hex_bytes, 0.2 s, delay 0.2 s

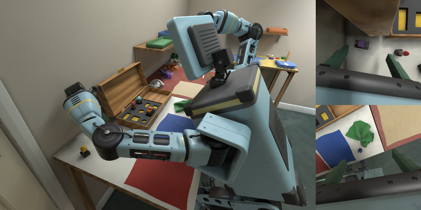R 244 264 921, 0 100 0, 54 0 84, 110. L -301 516 671, 21 90 38, 83 4 -56, 92. Base. Camera 1374, 1 55 84, 100 -3 0

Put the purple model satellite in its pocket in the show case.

80080080080080080000080080180580080080029B800800800
